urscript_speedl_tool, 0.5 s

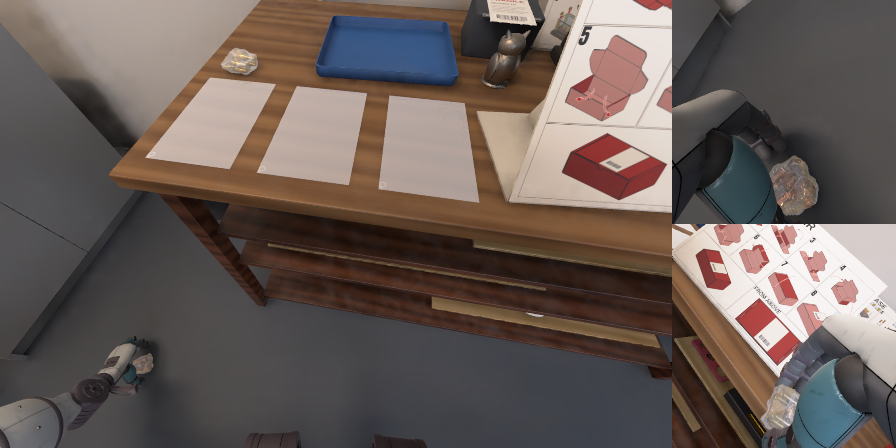R 613 192 31, 2 96 30, -30 -28 91, 45, tips 21 23 153, 30 85 155, 6 92 154. L -677 1030 89, -8 100 -3, 30 0 -95, 90, tips 21 -3 153, 30 -113 155, 6 -113 155. Base. Camera 1051, 0 84 54, 100 0 0

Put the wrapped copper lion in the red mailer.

speedl(in_tool([0.000, 0.000, 0.000, 0.00, 0.00, 0.00]), a=5) # right
rq_move(190) # right
set_thumb([0.000, 0.000, 0.000]) # right
set_index([0.000, 0.000, 0.000]) # right
set_middle([0.000, 0.000, 0.000]) # right
speedl(in_tool([0.000, 0.000, -0.004, 0.00, 0.00, 0.00]), a=5) # left
rq_move(86) # left
set_thumb([0.000, -0.010, 0.000]) # left
set_index([0.000, 0.015, 0.000]) # left
set_middle([0.000, 0.014, 0.000]) # left
set_base([0.000, 0.000, 0.000])
